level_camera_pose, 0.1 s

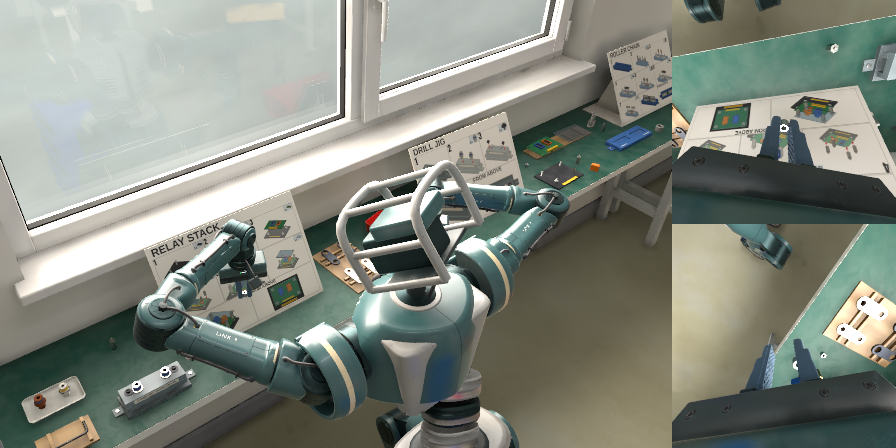R 237 1099 1290, 0 100 0, -99 -1 13, 28. L -227 1069 1107, -5 99 15, -97 0 -26, 12. Base. Camera 1229, 0 61 79, 100 0 0
R559775572500600500401499513028 L443767527495599515403500474012 B500500500

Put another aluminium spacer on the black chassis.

L443767527495599515403500474007 B499482500
